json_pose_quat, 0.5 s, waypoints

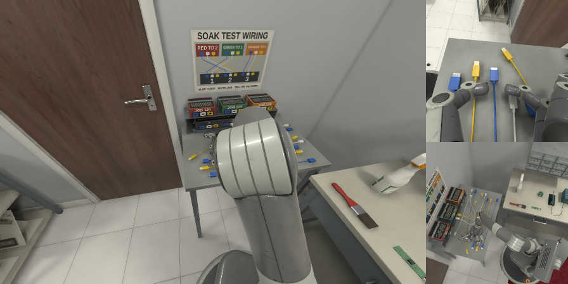R 492 340 31, -21 62 -76, 90 42 10, 29, tips 0 -27 158, 30 123 159, 0 25 160, -30 122 159. Base. Head 17 41. Camera 37 206 559, 71 20 -67, 28 -96 1
{"arm": {"position": [0.492, 0.340, 0.031], "rotation": [0.265, -0.488, -0.801, -0.224], "gripper": 0.029, "thumb": [0.000, -0.027, 0.158], "index": [0.030, 0.123, 0.159], "middle": [0.000, 0.025, 0.160], "ring": [-0.030, 0.122, 0.159]}, "base": [0.000, 0.000, 0.000], "head": [0.289, 0.721]}

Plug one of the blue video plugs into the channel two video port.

{"arm": {"position": [0.485, 0.353, 0.014], "rotation": [0.261, -0.484, -0.805, -0.222], "gripper": 0.030, "thumb": [0.000, -0.028, 0.158], "index": [0.030, 0.127, 0.155], "ring": [-0.030, 0.125, 0.156]}}
